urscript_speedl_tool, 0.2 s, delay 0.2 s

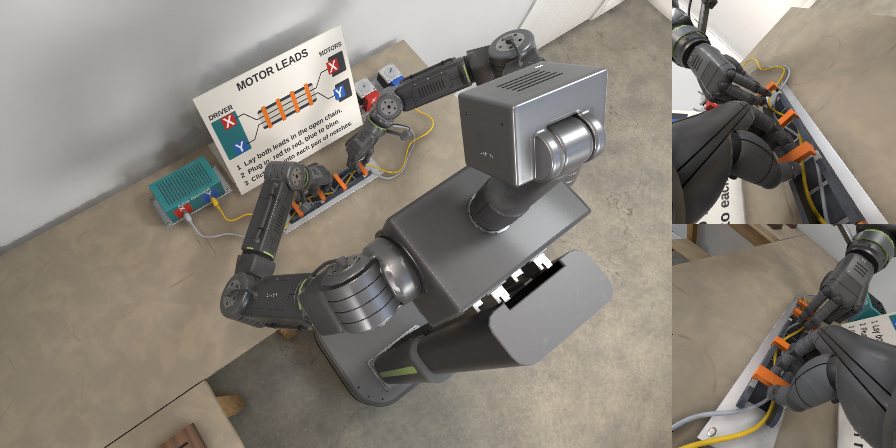R 139 1080 574, 9 99 -12, -82 0 -58, 7, tips 13 28 105, 20 48 106, 5 48 106, -8 35 47, -18 35 43. L 26 1080 495, 0 100 0, -81 0 -58, 7, tips 12 -28 104, 20 -48 105, 6 -49 105, -8 -36 47, -18 -34 43. Base. Camera 1133, 6 94 35, 100 -6 0

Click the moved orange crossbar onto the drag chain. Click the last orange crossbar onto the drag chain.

speedl(in_tool([-0.005, -0.004, 0.020, -0.06, -0.01, -0.01]), a=5) # right
rq_move(255) # right
set_thumb([0.000, 0.000, 0.000]) # right
set_index([0.000, 0.000, 0.000]) # right
set_middle([0.000, 0.000, 0.000]) # right
set_ring([0.000, 0.000, 0.000]) # right
set_little([0.000, 0.000, 0.000]) # right
speedl(in_tool([0.000, 0.006, 0.026, 0.10, 0.05, -0.20]), a=5) # left
rq_move(255) # left
set_thumb([0.000, 0.000, 0.000]) # left
set_index([0.000, 0.000, 0.000]) # left
set_middle([0.000, 0.000, 0.000]) # left
set_ring([0.000, 0.000, 0.000]) # left
set_little([0.000, 0.000, 0.000]) # left
set_base([0.000, 0.000, 0.00])
